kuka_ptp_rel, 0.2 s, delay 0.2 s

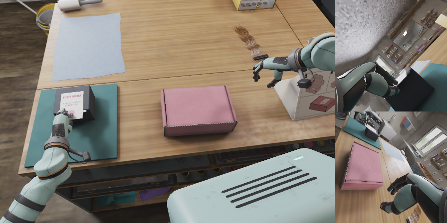R joints 107 88 -92 104 127 -56 8, 532 -261 1043, 0 0 -100, 74 67 0, 30, tips 12 18 105, 17 61 105, 4 61 105. L joints 4 65 -4 124 6 -43 81, 532 369 954, 71 2 -70, -70 -2 -72, 5, tips 13 -27 106, 18 -44 106, 3 -46 107. Torso joints 211. Base. Camera 105 112 1606, 53 -8 -84, -13 -99 1

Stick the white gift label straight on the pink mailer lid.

R: GRIP(30.1)
L: PTP_REL {A1 -0.28, A2 -0.26, A3 0.67, A4 0.37, A5 -0.54, A6 0.17, A7 0.02}
L: GRIP(0.0)
